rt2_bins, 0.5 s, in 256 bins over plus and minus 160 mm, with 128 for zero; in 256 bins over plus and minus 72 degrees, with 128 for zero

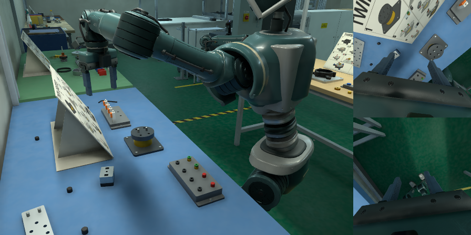R 523 -338 107, 1 1 -100, -50 -87 -1, 58. L 423 401 265, 0 0 -100, -2 -100 0, 84. Base. Camera -315 909 556, 58 -70 -42, -77 -64 1

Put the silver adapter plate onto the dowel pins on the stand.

0 128 128 128 128 128 128 119 85 205 67 129 128 122 83 128 128 128
